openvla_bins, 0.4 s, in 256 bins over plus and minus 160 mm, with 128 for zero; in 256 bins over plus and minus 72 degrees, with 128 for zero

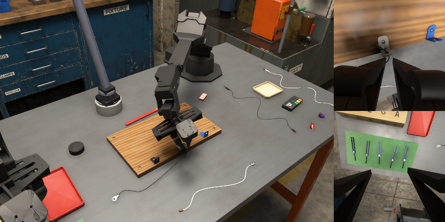R -263 191 498, -7 79 61, 65 -43 63, 66. L 58 107 900, 31 78 54, 88 -45 15, 12. Camera 683, 1 -79 -61

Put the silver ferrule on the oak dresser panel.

128 128 128 128 128 128 255 123 110 125 105 79 121 46
